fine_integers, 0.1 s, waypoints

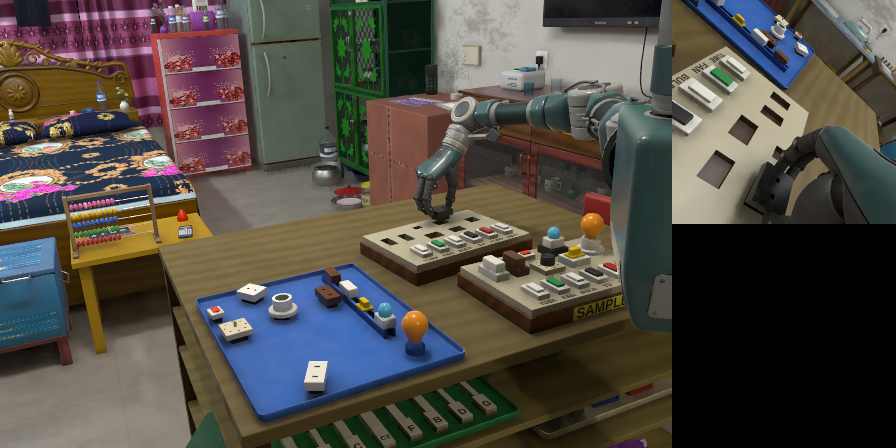R 424 -613 77, 1 0 -100, 69 73 0, 38, tips 15 20 124, 24 72 125, 6 73 125, -10 43 56, -22 42 51. Base. Camera 190 749 528, 32 -89 -33, -95 -32 -6
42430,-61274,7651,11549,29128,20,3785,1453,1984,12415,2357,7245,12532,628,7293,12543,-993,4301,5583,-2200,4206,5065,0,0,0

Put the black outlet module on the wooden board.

42318,-61308,7253,11554,29129,17,2406,1611,3676,12063,2261,6261,12333,566,6395,12241,-1004,4319,5570,-2130,4123,5072,-8,16,7
